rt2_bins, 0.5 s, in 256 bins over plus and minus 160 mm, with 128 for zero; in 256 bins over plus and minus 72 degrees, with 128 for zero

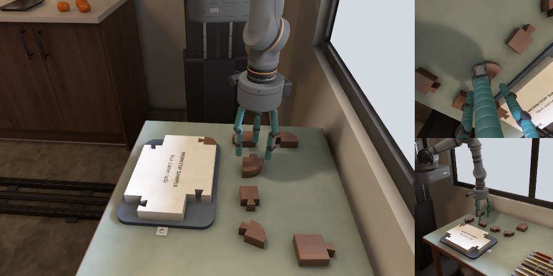R 503 48 69, 0 0 -100, 96 -27 0, 69. Base. Camera 1110 -109 567, -80 5 -60, 7 100 -1

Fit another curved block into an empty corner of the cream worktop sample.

0 128 128 104 128 128 127 118 128 128 128
